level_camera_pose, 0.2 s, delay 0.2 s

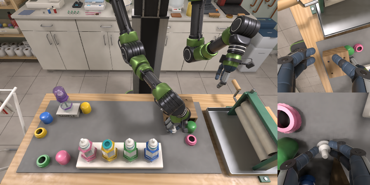R 189 703 383, -5 100 -1, -98 -6 -19, 21, tips 0 -19 145, 12 19 147, -12 19 147. L 383 500 515, 0 100 0, -36 0 -93, 36, tips 0 27 145, 12 -27 147, -12 -26 147. Base. Camera 734, 1 75 66, 100 -2 0
R547676346495600499402494481021t500500500i500500500m500500500 L596625379500600500464500407036t500500500i500500500m500500500 B500500500

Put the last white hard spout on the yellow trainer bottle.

R547672346495600499402494481006t500507498i500494498m500493498
